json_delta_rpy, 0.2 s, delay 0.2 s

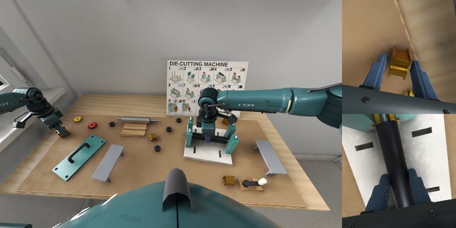R 447 -149 67, -3 -17 -98, -99 15 0, 31. L 474 548 43, -1 1 -100, 58 81 0, 39. Base. Camera 111 3 539, 71 2 -71, 3 -100 0

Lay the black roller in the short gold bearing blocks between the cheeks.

{"right": {"grip": 0.40}, "left": {"position": {"x": 1.0, "y": 0.3, "z": 0.2}, "grip": 0.00}}
